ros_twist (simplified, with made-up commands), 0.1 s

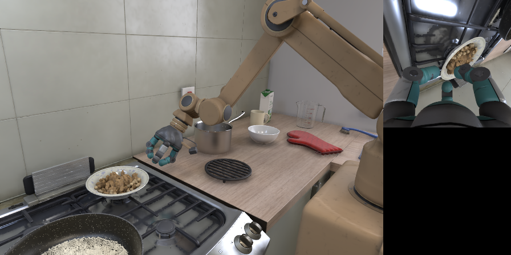R 660 161 97, 20 58 -79, 25 75 62, 30, tips 0 -26 118, 22 13 117, -22 13 117. Camera 11 700 478, 64 -70 -30, -73 -68 2

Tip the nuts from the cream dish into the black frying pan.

twist: {linear: {x: 0.000, y: 0.000, z: 0.000}, angular: {x: 0.00, y: 0.00, z: 0.00}}
gripper: {position: 0.025}
thumb: {thumb_x: 0.000, thumb_y: -0.084, thumb_z: 0.046}
index: {index_x: 0.118, index_y: 0.067, index_z: 0.072}
middle: {middle_x: -0.118, middle_y: 0.067, middle_z: 0.072}
